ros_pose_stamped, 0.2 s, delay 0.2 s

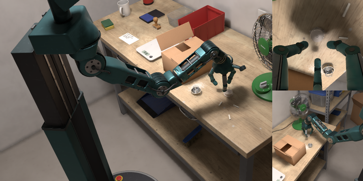R 552 313 54, 0 0 -100, -76 -65 0, 52, tips 0 -34 153, 30 17 153, -30 17 153. Camera 593 -963 1145, -27 72 -64, 96 21 -17
pose: {position: {x: 0.5525, y: 0.3128, z: 0.0543}, orientation: {x: -0.909, y: 0.417, z: 0.002, w: 0.000}}
gripper: {position: 0.0522}
thumb: {thumb_x: 0.0000, thumb_y: -0.0344, thumb_z: 0.1525}
index: {index_x: 0.0297, index_y: 0.0171, index_z: 0.1528}
middle: {middle_x: -0.0299, middle_y: 0.0173, middle_z: 0.1528}

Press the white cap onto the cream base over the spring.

pose: {position: {x: 0.5551, y: 0.3117, z: 0.0535}, orientation: {x: -0.912, y: 0.410, z: 0.001, w: 0.000}}
gripper: {position: 0.0530}
index: {index_x: 0.0302, index_y: 0.0170, index_z: 0.1529}
middle: {middle_x: -0.0299, middle_y: 0.0179, middle_z: 0.1529}
